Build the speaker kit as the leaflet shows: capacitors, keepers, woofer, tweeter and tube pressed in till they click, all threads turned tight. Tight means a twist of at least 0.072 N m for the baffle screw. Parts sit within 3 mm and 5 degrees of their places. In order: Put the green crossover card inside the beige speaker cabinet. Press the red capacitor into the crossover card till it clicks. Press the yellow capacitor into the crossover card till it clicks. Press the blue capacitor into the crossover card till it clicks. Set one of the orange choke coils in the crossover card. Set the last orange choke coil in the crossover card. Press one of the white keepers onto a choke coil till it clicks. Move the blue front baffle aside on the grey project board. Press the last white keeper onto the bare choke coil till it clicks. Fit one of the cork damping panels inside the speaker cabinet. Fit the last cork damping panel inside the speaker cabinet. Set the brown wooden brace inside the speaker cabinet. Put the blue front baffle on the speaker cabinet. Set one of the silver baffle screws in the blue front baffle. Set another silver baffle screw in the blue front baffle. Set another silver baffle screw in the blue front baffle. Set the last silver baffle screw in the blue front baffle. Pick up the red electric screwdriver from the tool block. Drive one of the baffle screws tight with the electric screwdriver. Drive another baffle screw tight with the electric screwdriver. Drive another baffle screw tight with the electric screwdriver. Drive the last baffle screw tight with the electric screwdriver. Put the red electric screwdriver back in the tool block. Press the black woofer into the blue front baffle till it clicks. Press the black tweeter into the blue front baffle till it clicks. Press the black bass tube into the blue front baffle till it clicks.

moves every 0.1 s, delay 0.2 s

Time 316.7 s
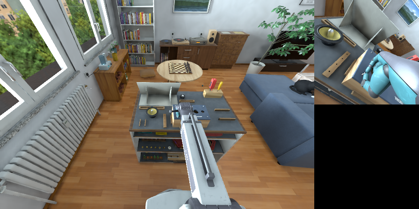C544 R542682407501600499503501600000t518538604i520554603m507532574r492529567l483531559e545630354

R501504502
R500505502
R500505502
R500505502
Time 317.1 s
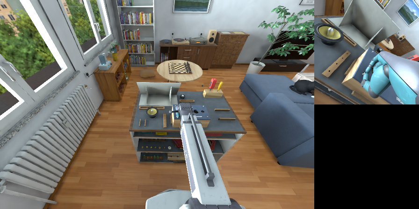C544 R542683408501600499503501600000t518538604i520554603m507532574r492529567l483531559e545631355

R501505501
R501504500
R501500501m500501499r500501498
hold
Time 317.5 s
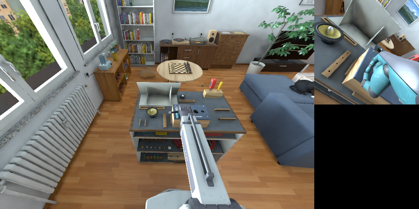C544 R542685408501600499503501600000t518538604i519555603m507532574r492529567l483531559e545633355

R501500500r500501498
Rr499500498
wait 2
Rr500500498
R500499500t500502499i500498499r500500499
Rt500499500i500501500r500501500l501500500
R501499500r499500500l500500501
R501498500i500501500r500500499l500500501
